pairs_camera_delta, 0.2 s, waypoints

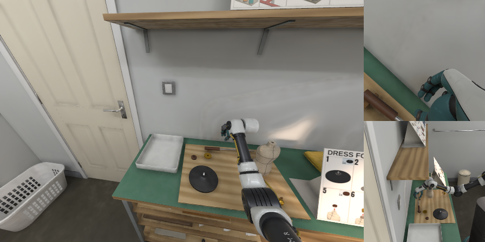R 275 101 776, -8 75 65, -7 -66 75, 21, tips 15 29 124, 24 65 125, 6 65 125, -10 40 66, -22 39 59. Base. Camera 612, 1 -86 -51

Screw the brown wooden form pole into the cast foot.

position x=-9 y=+8 z=+7 rotation rx=-3.1 ry=+1.0 rz=+2.4 grip=+6 thumb thumb_x=+0 thumb_y=-5 thumb_z=+0 index index_x=+0 index_y=+4 index_z=+0 middle middle_x=+0 middle_y=+4 middle_z=+0 ring ring_x=+0 ring_y=+0 ring_z=+0 little little_x=+0 little_y=+0 little_z=+0 | base forward=+0 left=+0 turn_left=+0.0
